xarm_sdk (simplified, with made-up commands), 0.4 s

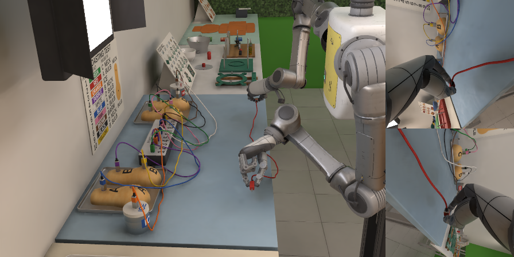R 338 -596 64, 0 -75 -66, 100 -2 1, 0, tips 17 38 134, 18 62 135, 7 47 69, -11 45 61. L 354 140 69, 1 71 -71, -100 4 3, 1, tips 16 -38 134, 17 -63 136, 7 -48 71, -11 -45 62. Base. Camera 355 1358 801, 13 -90 -41, -99 -12 -5
right.set_servo_cartesian([337.8, -596.2, 64.2, 178.8, 48.5, 88.1])
right.set_gripper_position(3)
right.move_thumb(16.6, 38.3, 133.8)
right.move_index(18.4, 62.4, 135.2)
right.move_middle(7.2, 47.2, 69.3)
right.move_ring(-10.6, 45.0, 61.4)
left.set_servo_cartesian([354.4, 140.5, 69.2, 177.4, 45.1, -94.3])
left.set_gripper_position(10)
left.move_thumb(16.5, -38.2, 134.4)
left.move_index(17.1, -63.2, 135.9)
left.move_middle(7.2, -48.0, 70.6)
left.move_ring(-10.7, -44.9, 61.8)
base.move(0.0, 0.0, 0.0)

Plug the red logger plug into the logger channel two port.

right.set_servo_cartesian([368.6, -564.3, 81.3, 177.3, 33.7, 85.2])
right.set_gripper_position(2)
right.move_thumb(18.5, 60.0, 125.8)
right.move_index(20.9, 42.1, 126.4)
right.move_middle(7.2, 47.6, 68.3)
right.move_ring(-11.6, 46.3, 60.1)
left.set_servo_cartesian([430.6, 116.1, 93.0, 176.1, 27.4, -98.5])
left.set_gripper_position(0)
left.move_thumb(18.5, -58.2, 127.8)
left.move_index(20.2, -43.0, 128.3)
left.move_middle(7.2, -49.0, 68.1)
left.move_ring(-10.7, -45.4, 60.8)
base.move(-0.1, -0.1, 0.0)
